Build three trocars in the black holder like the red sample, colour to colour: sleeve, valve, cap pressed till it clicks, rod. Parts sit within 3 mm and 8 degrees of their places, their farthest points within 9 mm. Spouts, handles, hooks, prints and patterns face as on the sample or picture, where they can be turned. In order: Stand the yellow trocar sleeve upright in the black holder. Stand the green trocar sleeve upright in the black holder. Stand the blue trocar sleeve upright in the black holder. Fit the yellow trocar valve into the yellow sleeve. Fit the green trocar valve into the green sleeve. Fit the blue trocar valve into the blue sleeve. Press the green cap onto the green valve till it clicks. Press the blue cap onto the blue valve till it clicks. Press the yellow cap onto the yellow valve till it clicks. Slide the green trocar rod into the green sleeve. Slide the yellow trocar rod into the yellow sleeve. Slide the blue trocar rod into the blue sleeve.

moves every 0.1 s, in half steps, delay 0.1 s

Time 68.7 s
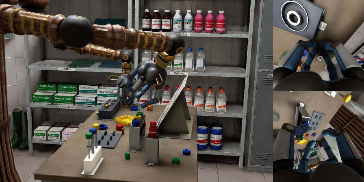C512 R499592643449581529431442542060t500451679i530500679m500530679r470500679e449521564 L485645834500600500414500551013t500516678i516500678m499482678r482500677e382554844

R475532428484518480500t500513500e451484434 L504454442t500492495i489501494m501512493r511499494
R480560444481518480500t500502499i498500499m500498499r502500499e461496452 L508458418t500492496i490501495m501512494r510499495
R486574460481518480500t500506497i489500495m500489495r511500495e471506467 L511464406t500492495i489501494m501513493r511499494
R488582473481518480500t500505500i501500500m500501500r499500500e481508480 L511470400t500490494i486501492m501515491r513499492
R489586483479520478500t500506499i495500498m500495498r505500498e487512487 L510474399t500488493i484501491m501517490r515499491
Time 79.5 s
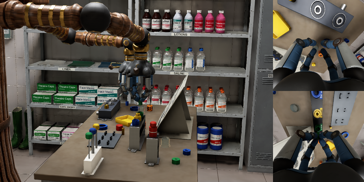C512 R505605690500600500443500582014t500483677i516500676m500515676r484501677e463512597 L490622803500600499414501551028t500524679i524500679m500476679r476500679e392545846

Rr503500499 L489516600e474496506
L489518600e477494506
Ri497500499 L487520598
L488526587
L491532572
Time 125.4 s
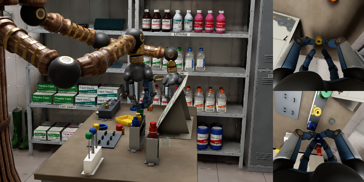C512 R504603652512599501585490449025t500478678i522500677m500523678r477500678e440556566 L556639809510599496425510565039t500529679i529500679m500470679r471500679e446551814

R485512504e506480495
R497512500
hold
hold
R496498498
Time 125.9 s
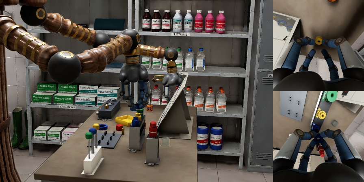C512 R501604653511599501586491449025t500478678i522500677m500523678r477500678e440552564 L556639809510599496425510565039t500529679i529500679m500470679r471500679e446551814

hold
hold
R494520505
R492538512
R492542509
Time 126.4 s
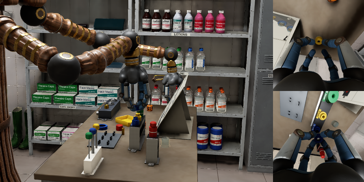C512 R500608654510599502586492449025t500478678i522500677m500523678r477500678e440553564 L556639809510599496425510565039t500529679i529500679m500470679r471500679e446551814

R496536501
R496530498
R497524497t500518489r526499484e500504503
R499518498e500504503
R499512498e499506506
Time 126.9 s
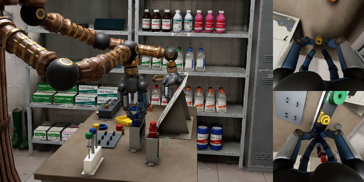C512 R500617655510599501586492449025t500478678i522500677m500523678r477500678e438558565 L556639809510599496425510565039t500529679i529500679m500470679r471500679e446551814

R497512500
R496516498i476500486m499474484
R496524498t500518489i475500485m499473483r527499483
R496532498t500518489i472499483m500471482r528500483
R499532498
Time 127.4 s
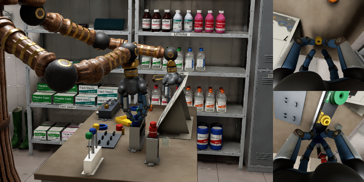C512 R500618655511599502585491449025t500479677i522501677m500523677r478501677e438559566 L556638809510599496425510565039t500529679i529500679m500470679r471500679e446550814

Rt500518490
hold
hold
R497514497t500514493i479499488m500477488r522499488 L497516497
R497502497t500505498i492500497m500492497r508500497 L495534497
R497500500t500500499i500501500m500501500r500501500 L495540497
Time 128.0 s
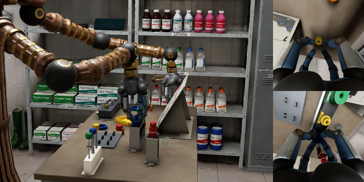C512 R500618655511599502585491449025t500479677i522501677m500524677r478501677e438559566 L556640809510599496425510565039t500529679i529500679m500470679r471500679e446551813

Rt500499500i501500500r499500500 L496530501
Rt500499499i501500499m500501499r499500499 L494518499
Rt500498499i502500499m500502499r499500499 L496508498
Ri502500500m500502500r498500500
Rt500498500i502500500m500502500r498500500
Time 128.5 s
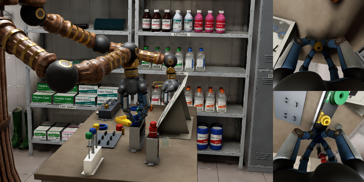C512 R500618655511599501586492449030t500477677i524501677m500526678r475501677e438559566 L556648809510599496425510565039t500529679i529500679m500470679r471500679e446555811

hold
Rt500498501i502500501
R497496497t500497502i503499501m500501501r498499501 Lt500497500i498500500m500502500r503500500
R497484497t500496502i503499501m500502501r497499501e507488499 L496500498t500495500i496500500m500505500r505500500
R496468495i503499501e512480498 Lt500495500i496500500r505500500
